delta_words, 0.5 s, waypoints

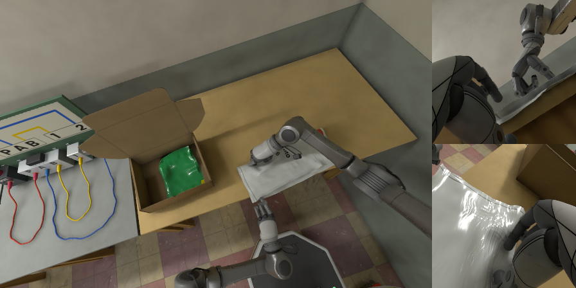R 95 869 295, -1 100 0, -96 -1 -28, 18, tips 16 27 122, 17 75 123, 7 46 80, -11 43 71. L 86 874 117, -22 47 86, 12 88 -46, 31, tips 14 -18 123, 16 -84 124, 7 -47 81, -11 -43 71. Base. Camera 1693, -11 90 42, 99 12 0

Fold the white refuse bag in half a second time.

R right 2 down 4 near 5 tipaway 0 open 3t499498501i499502502m500500500r500500500 L left 19 up 15 away 41 close 7t501495499i501505499m499500500r500500500 B500500500
